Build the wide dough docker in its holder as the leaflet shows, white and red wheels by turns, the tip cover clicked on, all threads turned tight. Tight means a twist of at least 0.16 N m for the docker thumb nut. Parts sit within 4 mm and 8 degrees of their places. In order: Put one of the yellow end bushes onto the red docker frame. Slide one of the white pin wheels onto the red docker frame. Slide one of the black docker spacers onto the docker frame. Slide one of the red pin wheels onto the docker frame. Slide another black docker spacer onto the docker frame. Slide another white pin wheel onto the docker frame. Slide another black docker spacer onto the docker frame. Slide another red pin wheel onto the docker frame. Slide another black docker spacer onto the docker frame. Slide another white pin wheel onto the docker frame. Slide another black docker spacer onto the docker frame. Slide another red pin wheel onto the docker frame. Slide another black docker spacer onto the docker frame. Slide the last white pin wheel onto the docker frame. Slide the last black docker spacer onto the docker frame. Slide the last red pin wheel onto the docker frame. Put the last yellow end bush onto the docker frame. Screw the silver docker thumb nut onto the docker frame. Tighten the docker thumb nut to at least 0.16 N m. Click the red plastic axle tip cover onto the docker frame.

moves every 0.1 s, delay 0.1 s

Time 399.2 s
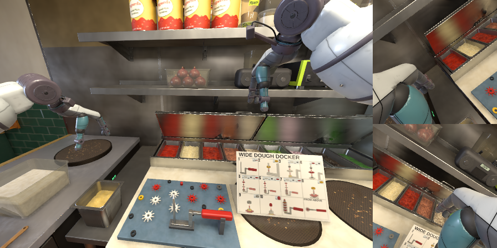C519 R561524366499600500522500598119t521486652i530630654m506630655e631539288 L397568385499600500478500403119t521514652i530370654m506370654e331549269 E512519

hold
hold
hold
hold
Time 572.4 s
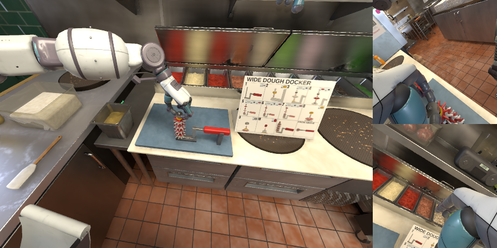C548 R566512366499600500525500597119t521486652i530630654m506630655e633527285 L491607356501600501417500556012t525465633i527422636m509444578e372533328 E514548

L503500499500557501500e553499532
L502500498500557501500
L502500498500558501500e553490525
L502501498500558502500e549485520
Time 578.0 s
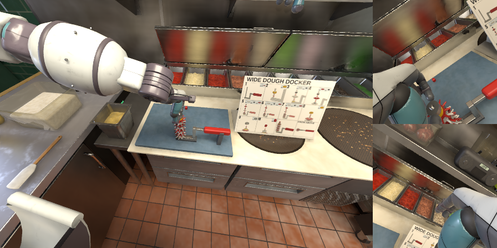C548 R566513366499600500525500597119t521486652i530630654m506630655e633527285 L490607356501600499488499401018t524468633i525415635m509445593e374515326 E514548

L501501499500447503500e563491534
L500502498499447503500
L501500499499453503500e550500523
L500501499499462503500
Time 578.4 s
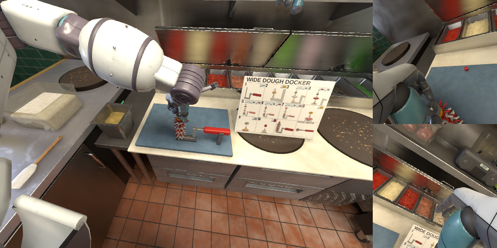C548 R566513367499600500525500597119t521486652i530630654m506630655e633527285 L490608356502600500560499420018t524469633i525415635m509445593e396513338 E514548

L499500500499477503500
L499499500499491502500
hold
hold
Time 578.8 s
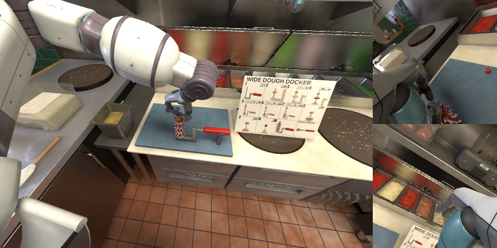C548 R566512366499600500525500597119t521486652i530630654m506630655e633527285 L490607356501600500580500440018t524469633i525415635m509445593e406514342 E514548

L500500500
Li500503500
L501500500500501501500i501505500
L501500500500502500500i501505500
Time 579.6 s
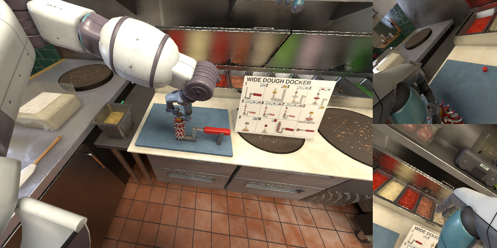C548 R566512366499600500525500597119t521486652i530630654m506630655e633527285 L490607356500600500576500435015t525469634i526422636m509445593e406514342 E514548

L501500500500520500500t500492497i501506496m500501496
L501500500500532499500t500490497i501509496e473495487
L500500499500545499500i502509496m500500496
L499499499500553499500i502511496m500500496e444502472
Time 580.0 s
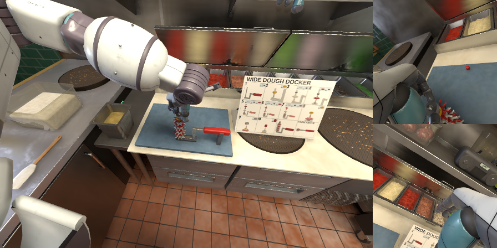C548 R566513367499600500525500597119t521486652i530630654m506630655e633527285 L490608356499600499547500412012t524465633i526421635m509446589e399512339 E514548

L499499499500555498500m500500496
L499499500500553498500m500500496e441511464
L499499501500549498500t500492497m500500496e449508465
L500499501500545498500
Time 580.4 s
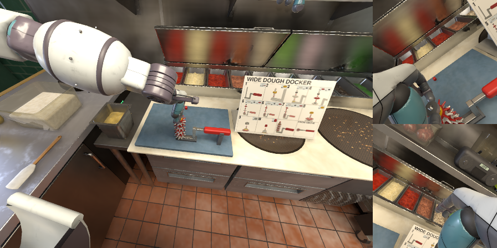C548 R566512366499600500525500597119t521486652i530630654m506630655e633527285 L491607355497600500471499404012t525465633i526421635m509446584e377514327 E514548

L500499501499539497500m500500496e472504476
L500499501499533497500e484493483
L500499501499530498500
L501499501499529499500m500498499e498487494
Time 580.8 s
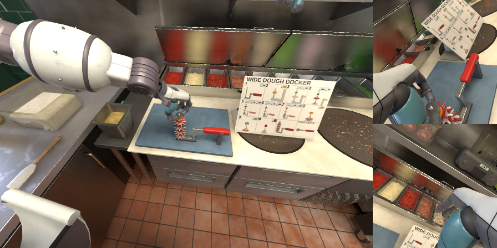C548 R566512366499600500525500597119t521486652i530630654m506630655e633527285 L491608356498600500425499433011t525465633i526421636m509446579e365514318 E514548

L501499501499527499500
L501499501499525499500e498503500
L500500501499524499500e496521503
L500499502499524499500e493532504
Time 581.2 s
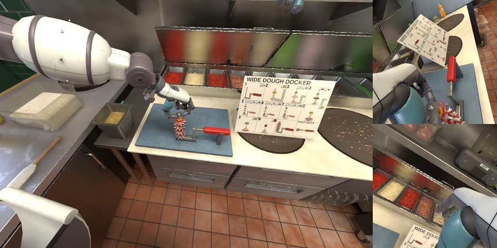C548 R566513367499600500525500597119t521486652i530630654m506630655e633527285 L491608356498600500407499463012t525465633i526422636m509444579e365511317 E514548

L500498502499525499500e496534506
L500499500499529500500e502535510
L500499500499533500500
L501498500499535499500
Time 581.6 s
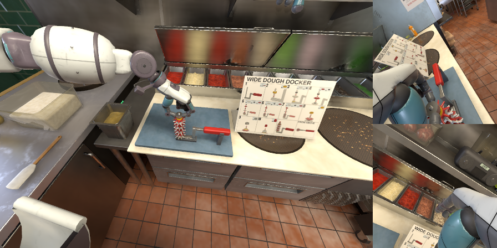C548 R566512366499600500525500597119t521486652i530630654m506630655e633527285 L491608356499600501400499507012t525465633i526421636m509444579e364525319 E514548

L501499500499540499500
L501499500499547500500e533510528
L501499500499552501500
L502499500499555501500e550502534
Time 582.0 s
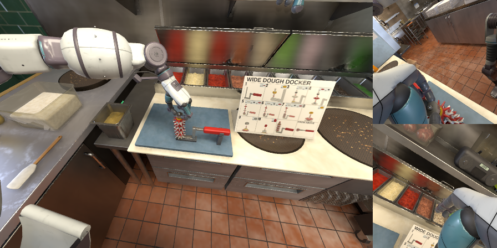C548 R566513367499600500525500597119t521486652i530630654m506630655e633527285 L491608356500600501417500556012t525465633i526421636m509444579e372532328 E514548

L502499499499557501500
L502499498500558502500e554497529
L501500498500557502500e553487524
L501499498500557502500e551485520
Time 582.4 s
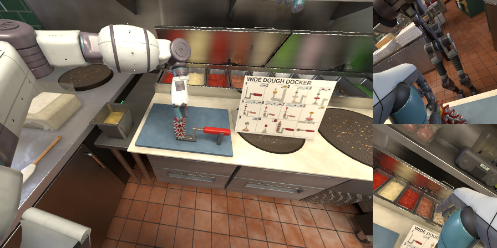C548 R566512366499600500525500597119t521486652i530630654m506630655e633527285 L491608355502600500495500600012t525465633i526422636m509444579e392533339 E514548

L500500498501557502500e543489515
L500500498501557502500e537483511
L500500499501551502500e530473506
L499500499502542502500e522475503
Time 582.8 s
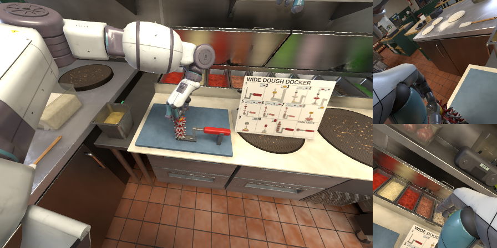C548 R566513367499600500525500597119t521486652i530630654m506630655e633527285 L491608355501600499563500578012t525465633i526422636m509444579e408528346 E514548

L499499499502527501500e513481500
L500500499501512501500
hold
L500500500
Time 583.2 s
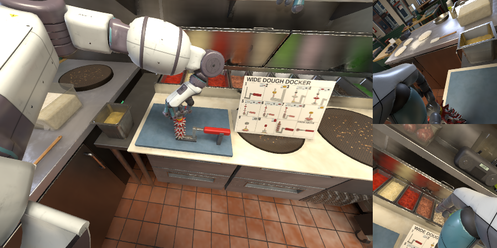C548 R566512367499600500525500597119t521486652i530630654m506630655e633527285 L491608355500600499589500545012t525465633i526421636m509444579e414520346 E514548

Li502510495
Lt500496499i501505498
L500500500500499500500t500501500i500501500
L500500500500497500500i500499500
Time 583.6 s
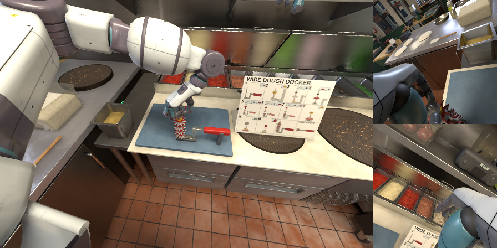C548 R566513367499600500525500597119t521486652i530630654m506630655e633527285 L491608355500600500589501545013t525465633i526421636m509444579e414520346 E514548

L500500500500496500500t500501500
L500500500500492500500t500501500i500499500
L500500500500486500500t500502500i500499500
L501500500500473501500t500504499i499496499e494502499
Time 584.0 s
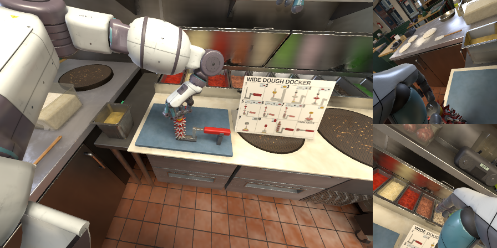C548 R566513367499600500525500597119t521486652i530630654m506630655e633527285 L491607355500600500585501553015t525467634i526419636m509444579e414521346 E514548

L501500501500458501500t500504500
L501500502500449500500t500502500m500500501e477506494
L501500502499447499500t500499500m500501506
L500499502499446499500t499497500m500500507e463504487
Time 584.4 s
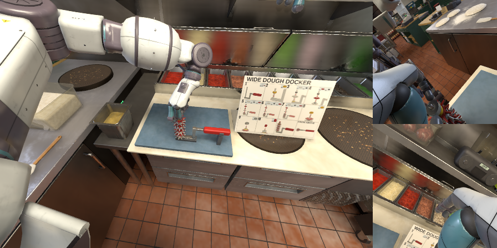C548 R566512366499600500525500597119t521486652i530630654m506630655e633527285 L491607355499600501538500592021t525471633i525416635m509444579e408523345 E514548

L499499502499446500500m500500507
L499498502500446499500m500500507e454502479
L499499501500446499500m500501506e450499474
L499499501500446499500m500501504
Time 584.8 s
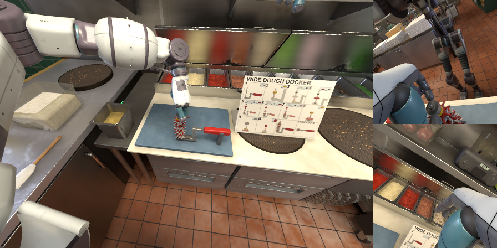C548 R566512366499600500525500597119t521486652i530630654m506630655e633527285 L491608356498600500461499592018t524468633i525416635m509445589e392524339 E514548

L499500501500446498500m500501502e452496469
L498500500500449498500
L499498500500454498500e466486471
L500499499501458499500
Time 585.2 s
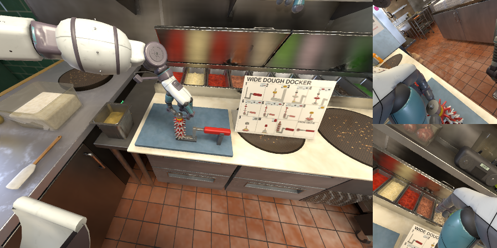C548 R566512366499600500525500597119t521486652i530630654m506630655e633527285 L491607356498600499412498548017t524468633i525416635m509446592e374521327 E514548

L500499499501465499500
L500501498501472499500e491481486
L500500500501475499500
L500500500501476500500e504468492
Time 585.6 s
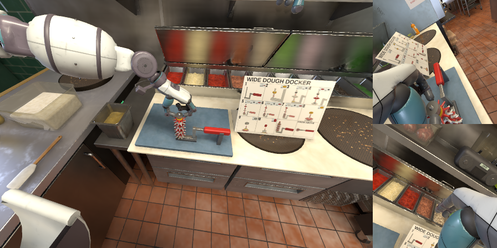C548 R566513367499600500525500597119t521486652i530630654m506630655e633527285 L491608356499600499400498497017t524468633i525416635m509446592e367513320 E514548

L500500499501477500500e505472493
L500499498501478500500e501487495
L499501498500478500500e492508497
L499499501501478500500e489520499
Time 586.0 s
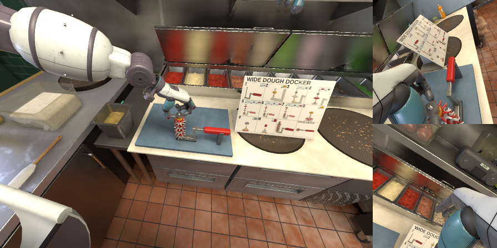C548 R566513366499600500525500597119t521486652i530630654m506630655e633528286 L490608356499600499409499460017t524468633i525416635m509446592e368504317 E514548

Re500502501 L498501501501478500500e489528501
L498501500500473501500e490537504
L499498501501466501500e495538508
L499501499501461501500
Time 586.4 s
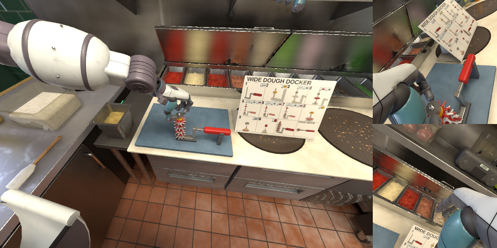C548 R566512366499600500525500597119t521486652i530630654m506630655e633527285 L490607356499600499425499434017t524468633i525416635m509446592e364515317 E514548

L500501498501457501500
L502501499501454501500
L502502499500451501500e549493535
L501502499500449502500
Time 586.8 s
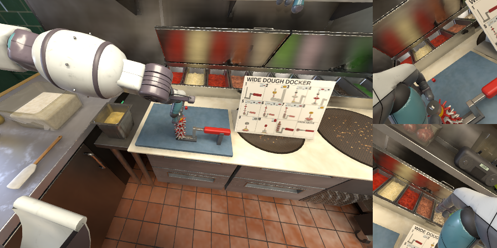C548 R566513367499600500525500597119t521486652i530630654m506630655e633527286 L490607356501600499487499401017t524468633i525416635m509446592e372521326 E514548

L501501499500447503500e564489536
L501502498499447503500e565490532
L501501499499452503500
L501500499499461503500e542496516
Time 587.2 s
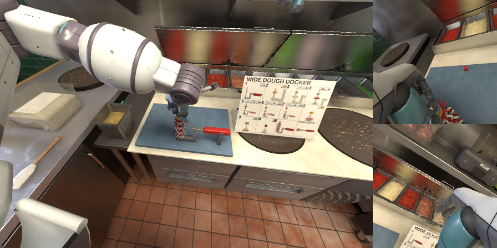C548 R566512366499600500525500597119t521486652i530630654m506630655e633527285 L490607356502600500559499419017t524468633i525416635m509446592e394518338 E514548

L500500499499475503500e529491509
hold
hold
hold
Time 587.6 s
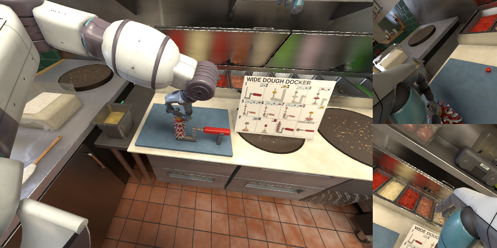C548 R566513367499600500525500597119t521486652i530630654m506630655e633528285 L490608356500600500580500440017t524468633i525416635m509446592e405517343 E514548

hold
hold
hold
L501501501
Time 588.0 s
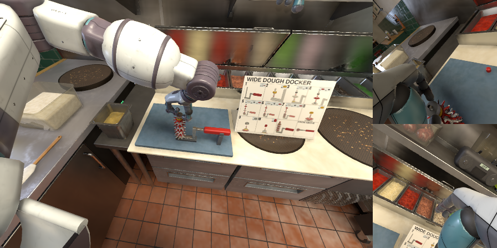C548 R566513366499600500525500597119t521486652i530630654m506630655e633527285 L490607356500600500580500440017t524468633i525416635m509446592e406516343 E514548

hold
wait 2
L499499499t500497500i500502500
L498499499500502500500t500495500i501505500
L499499499500503500500t500497500
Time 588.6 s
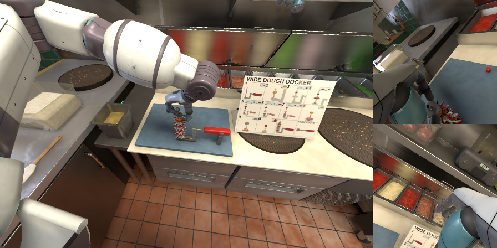C548 R566512366499600500525500597119t521486652i530630654m506630655e633527285 L490608356499600500580500440017t524468633i525416635m509446592e406516343 E514548

L499500500500504500500t500501500i501505500
L499500500500507500500t500500499i500501499
L499500500500510499500t500495498i500504498m500500498
L500500500500517499500t500491497i501507497m500501496e487497494
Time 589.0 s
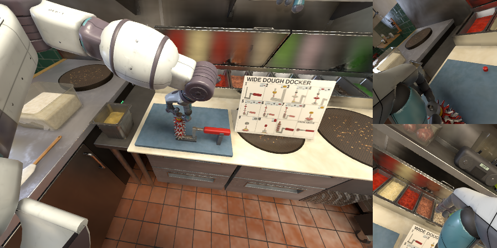C548 R566512366499600500525500597119t521486652i530630654m506630655e633527285 L490607356499600500576500435014t525468634i526421635m509446592e404516342 E514548

L500500500500526499500t500490497i501508497
L500499500500539499500t500490497i501509497m500500496e464494482
L500499500501551499500m500500496
L499499499501555498500m500500496e441504467
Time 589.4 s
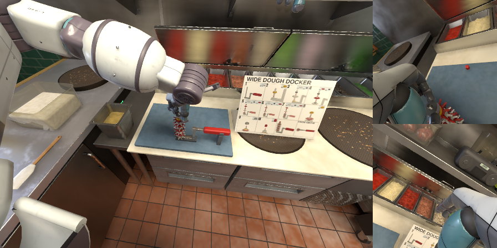C548 R566512366499600500525500597119t521486652i530630654m506630655e633527285 L490607355499600499554500416011t525465633i526421635m509447589e395514338 E514548

L498500499500555498500i502509496m500500496
L499499501500551498500e444510463
L500499501501547498500m500500496
L500499501500543497500e467504472
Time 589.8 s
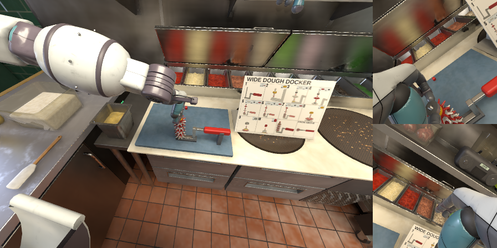C548 R566513366499600500525500597119t521486652i530630654m506630655e633528285 L490608356498600499471499404011t525465634i527421635m509446583e373517325 E514548

L500500500499537497500
L501499501499532498500m500498498e488491487
L501499501500529498500e497485492
L501499501500528498500
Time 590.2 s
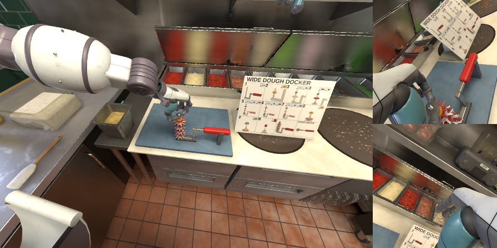C548 R566513367499600500525500597119t521486652i530630654m506630655e633528285 L490608356498600500428499430011t524465633i527421635m509446580e364516317 E514548

L501499501499527499500e498500499
L500498502499526499500e497516502
L500498502499525499500e496528504
L500499501500526499500e498533506
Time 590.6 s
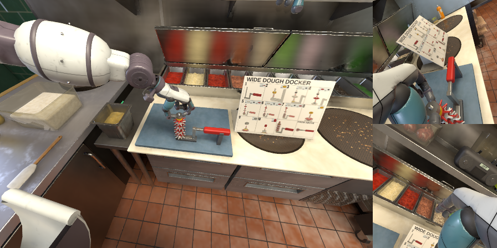C548 R566513367499600500525500597119t521486652i530630654m506630655e633528286 L491608356499600500407499464012t524465633i527421635m509444579e363516317 E514548

L500498501500529499500e502535509
L501499500499532499500
L501499500499534499500
L501498500499539500500
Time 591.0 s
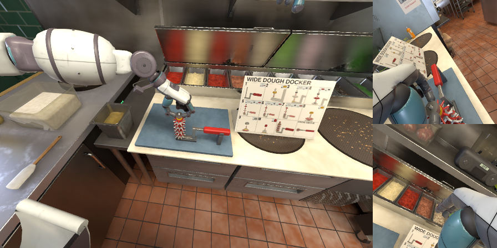C548 R566512366499600500525500597119t521486652i530630654m506630655e633528285 L491608356500600501400499504012t524465633i527421635m509444579e364529320 E514548

L501499500499546500500e533510528
L502499500499552500500
L502499500500555500500e548503533
L502499499500557501500
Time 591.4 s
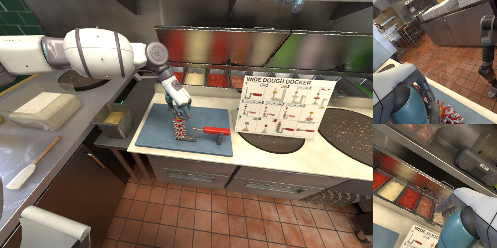C548 R566512366499600500525500597119t521486652i530630654m506630655e633527285 L491608356501600500427500568012t524465633i527421635m509444579e375534330 E514548

L502499498500557501500e553498529
L502500498500557501500e552490525
L501499498500558502500e550485521
L500499498501558502500e545488517
